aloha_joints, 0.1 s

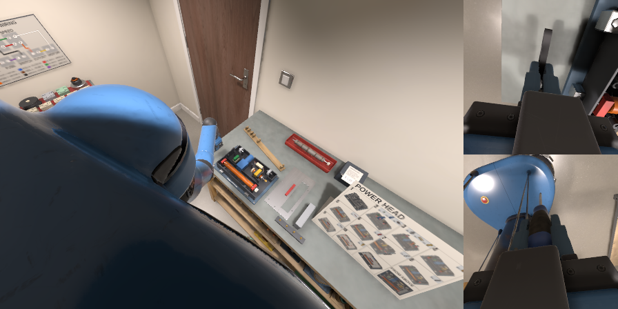R joints 4 -42 108 0 -66 1, 140 -219 797, 0 0 -100, -9 -100 0, 30. L joints 43 25 59 4 -80 -44, 465 558 875, 10 0 -100, -1 -100 0, 8. Torso joints 814. Base. Head 44 56. Camera 81 50 1728, 40 39 -83, 70 -72 0
[0.756, 0.438, 1.034, 0.069, -1.403, -0.775, 0.08, 0.068, -0.736, 1.886, 0.001, -1.148, 0.018, 0.32, 0.814, 0.000, 0.000, 0.000, 0.769, 0.975]

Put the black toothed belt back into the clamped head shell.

[0.745, 0.407, 1.184, 0.067, -1.514, -0.756, 0.00, 0.079, -0.737, 1.887, 0.002, -1.147, 0.007, 0.00, 0.814, 0.000, 0.000, 0.000, 0.769, 0.974]
